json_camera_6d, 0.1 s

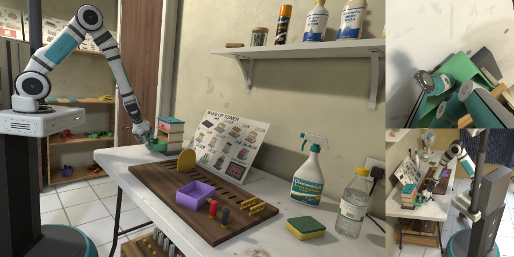R -259 76 1270, 19 78 60, 79 -48 38, 3, tips 0 -4 144, -20 7 93, 6 10 148, -7 10 148, -47 -15 147. Base. Camera 1153, 10 -97 -20
{"arm": {"position": [-0.259, 0.076, 1.270], "rotation": [-0.581, -0.404, 0.707, 0.793, -0.480, 0.377], "gripper": 0.003, "thumb": [0.000, -0.004, 0.144], "index": [-0.020, 0.007, 0.093], "middle": [0.006, 0.010, 0.148], "ring": [-0.007, 0.010, 0.148], "little": [-0.047, -0.015, 0.147]}, "base": [0.000, 0.000, 0.000]}

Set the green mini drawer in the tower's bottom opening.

{"arm": {"position": [-0.254, 0.075, 1.273], "rotation": [-0.582, -0.406, 0.705, 0.790, -0.489, 0.370], "gripper": 0.000, "thumb": [0.000, 0.011, 0.134], "index": [-0.020, 0.007, 0.093], "middle": [-0.001, -0.001, 0.141], "ring": [0.000, 0.000, 0.141], "little": [-0.047, -0.015, 0.147]}, "base": [0.000, 0.000, 0.000]}
